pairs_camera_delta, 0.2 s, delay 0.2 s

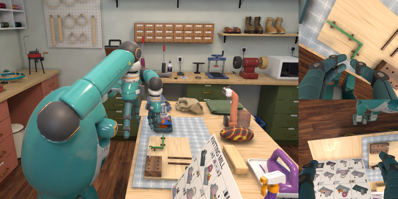R -62 81 804, -1 95 31, 9 -30 95, 126, tips 0 -75 146, 12 74 147, -12 74 147. L 29 143 1267, 0 95 33, 45 29 -84, 7, tips 0 12 146, 12 -12 147, -12 -11 147. Base. Camera 1540, 1 -95 -30

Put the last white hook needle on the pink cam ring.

R: position x=+0 y=+0 z=+0 rotation rx=+0.1 ry=+0.0 rz=+0.0 | L: position x=-17 y=+36 z=-89 rotation rx=-0.9 ry=+18.0 rz=+6.0 grip=+1 thumb thumb_x=+0 thumb_y=-1 thumb_z=+0 index index_x=+0 index_y=-1 index_z=+0 middle middle_x=+0 middle_y=+0 middle_z=+0 | base forward=+0 left=+0 turn_left=+0.0
